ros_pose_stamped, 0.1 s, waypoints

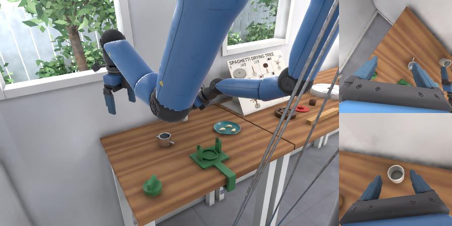R 619 -198 69, 74 16 -66, 21 -98 0, 76. L 572 171 231, 10 -2 -99, 28 -96 5, 94. Camera -106 493 532, 71 -56 -43, -65 -76 -7
right_pose: {position: {x: 0.6192, y: -0.1977, z: 0.0686}, orientation: {x: -0.906, y: -0.095, z: -0.411, w: 0.044}}
right_gripper: {position: 0.0760}
left_pose: {position: {x: 0.5723, y: 0.1711, z: 0.2312}, orientation: {x: 0.988, y: 0.142, z: 0.050, w: 0.019}}
left_gripper: {position: 0.0940}

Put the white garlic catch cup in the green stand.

right_pose: {position: {x: 0.6472, y: -0.1916, z: 0.0368}, orientation: {x: -0.905, y: -0.099, z: -0.411, w: 0.044}}
left_pose: {position: {x: 0.5724, y: 0.1711, z: 0.2314}, orientation: {x: 0.988, y: 0.142, z: 0.050, w: 0.019}}
